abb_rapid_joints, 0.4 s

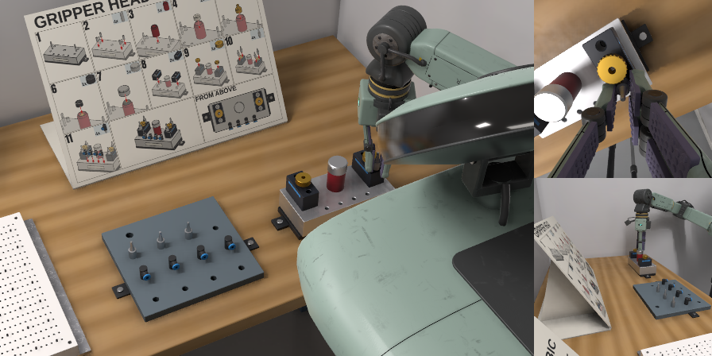R joints 89 104 -74 114 -71 98 58, 594 -207 100, 0 0 -100, -50 -87 0, 12. Torso joints 618. Base. Camera -271 483 1070, 64 -36 -68, -47 -88 3
MoveAbsJ [89.1,103.9,-74.1,114.2,-70.7,98.1,58.5], vmax, fine, tool0;
g_MoveTo 11.6;
Set_torso [618.1];
Set_base [0.0,0.0,0.0];

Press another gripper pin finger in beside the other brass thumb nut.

MoveAbsJ [89.1,104.0,-73.9,114.0,-70.5,98.2,58.4], vmax, fine, tool0;
g_MoveTo 26.0;
Set_base [0.0,0.1,0.0];
